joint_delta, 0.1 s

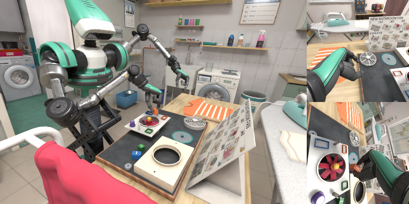R joints 61 28 -54 117 39 -85 7, 492 -8 172, 27 -20 -94, 59 80 0, 6, tips 15 32 124, 16 61 125, 7 45 63, -10 42 56, -22 41 51. L joints -6 132 -14 112 16 14 148, 516 317 215, 10 -57 -82, -98 -18 0, 18, tips 15 -24 125, 15 -70 126, 7 -43 74, -10 -40 66, -21 -39 60. Torso joints 236. Base. Camera 813 -636 498, -43 82 -38, 87 48 5

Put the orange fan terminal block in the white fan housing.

R526392450433377405650494t502514496i502487495m500500500r500500500l500500500 L500499500500500501500499t501500500i500500500m500500500r500500500l500500500 B500500500
